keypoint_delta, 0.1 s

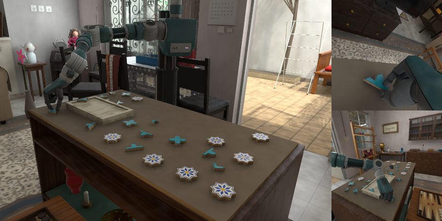R -481 379 1062, 0 100 0, -97 0 -26, 0, tips 15 39 124, 16 58 125, 7 44 73, -10 41 65, -21 39 59. Base. Camera 1229, 1 33 94, 100 -3 0

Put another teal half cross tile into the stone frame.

R500500500t501508497i501491497m500500497r500500498l501500498 B500500500
